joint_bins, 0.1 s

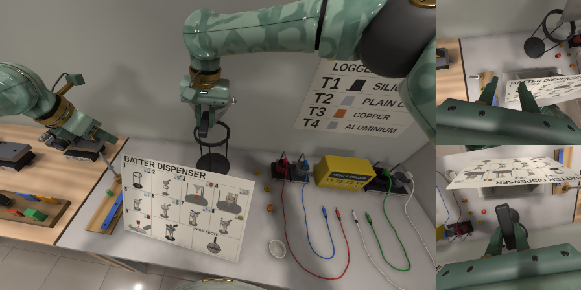R joints 112 1 -112 70 144 -89 93, 487 33 1222, 1 6 -100, 8 99 6, 23. L joints 73 71 -68 115 106 -85 37, 460 310 1193, 36 -23 -90, -51 -86 1, 44. Torso joints 501. Base. Head 0 47. Camera 104 0 1538, 68 0 -73, -1 -100 0

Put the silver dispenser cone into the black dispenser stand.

124 125 126 124 126 128 129 31 128 128 128 128 128 128 128 101 128 128 128 128 128 128
